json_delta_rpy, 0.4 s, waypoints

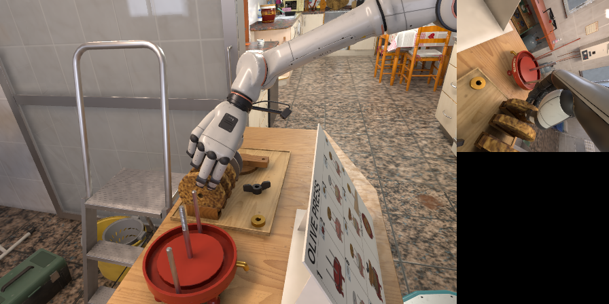R 814 219 136, 47 0 -88, -9 100 -5, 11, tips 21 50 176, 34 82 178, 9 83 177, -14 57 85, -30 57 77. Base. Camera 481 781 555, 39 -79 -47, -91 -40 -7

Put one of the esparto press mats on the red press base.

{"arm": {"position": {"x": 0.0, "y": 0.0, "z": 80.0}, "rotation": {"roll": 3.3, "pitch": 6.2, "yaw": -6.4}, "grip": 0.00, "thumb": {"thumb_x": 2.9, "thumb_y": 27.8, "thumb_z": -10.9}, "index": {"index_x": -2.8, "index_y": -14.2, "index_z": -5.1}, "middle": {"middle_x": -1.5, "middle_y": -13.2, "middle_z": -5.7}, "ring": {"ring_x": -1.0, "ring_y": 1.2, "ring_z": -5.3}, "little": {"little_x": -0.4, "little_y": 1.5, "little_z": -4.2}}, "base": {"forward": 0.0, "left": 0.1, "turn_left": 0.0}}
